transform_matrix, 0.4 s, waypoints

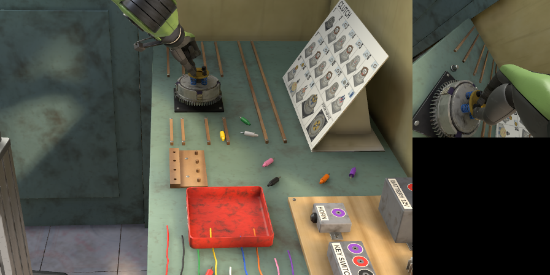R 355 -503 107, 3 -47 -88, 100 1 3, 0, tips 16 37 124, 16 57 125, 6 45 63, -10 43 56. Base. Camera -1140 -619 814, 85 4 -53, 7 -100 3
matrix: 0.008 0.999 0.033 0.355 0.884 0.009 -0.467 -0.503 -0.467 0.033 -0.883 0.107; gripper: 0.000; thumb: 0.016 0.037 0.124; index: 0.016 0.057 0.125; middle: 0.006 0.045 0.063; ring: -0.010 0.043 0.056
base: 0.000 0.000 0.000

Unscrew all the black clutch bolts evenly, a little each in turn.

matrix: -0.302 0.928 0.220 0.354 0.782 0.373 -0.499 -0.502 -0.545 0.022 -0.838 0.105; thumb: 0.017 0.044 0.121; index: 0.017 0.051 0.123
